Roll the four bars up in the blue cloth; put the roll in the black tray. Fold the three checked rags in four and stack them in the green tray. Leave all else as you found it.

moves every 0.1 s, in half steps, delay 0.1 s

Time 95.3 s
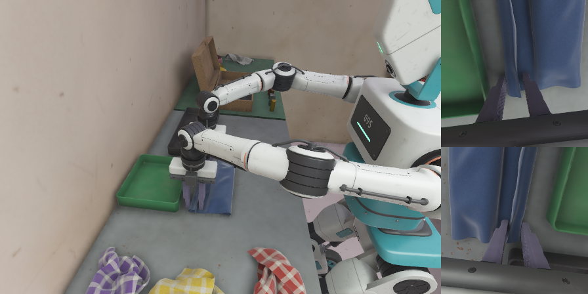C536 R489660431500600500401500511025e555582466 L482660380500600500599500489031e539578333

R504502500500500500495 L502502500500500500494
R504502500 L504502500
R504502500500500500496 L504502498500500500496
R504502500 L504502498
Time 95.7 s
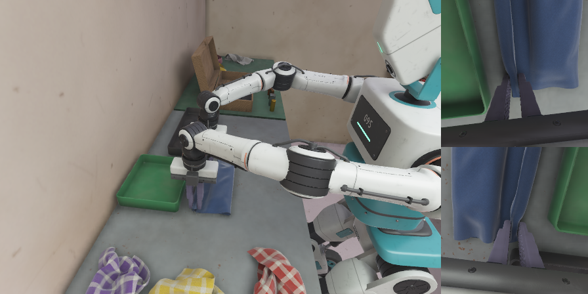C536 R490660431500600500401500511015e555581467 L483660381500600500599500489015e539578333

R504502500500500500494 L504502498500500500494
R508502499500500500494 L506502499500500500494
R508504499 L506502499
hold
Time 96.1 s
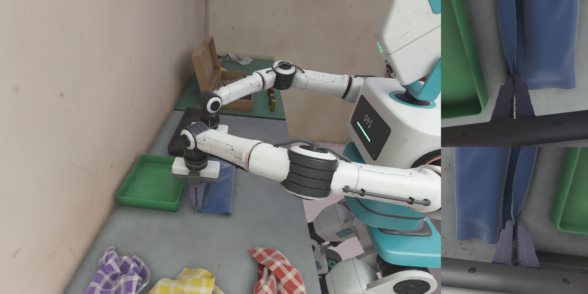C536 R491660431499600500401500511008e556581469 L484660380500600500599500489005e539577331

hold
L500502500500500500490
hold
hold
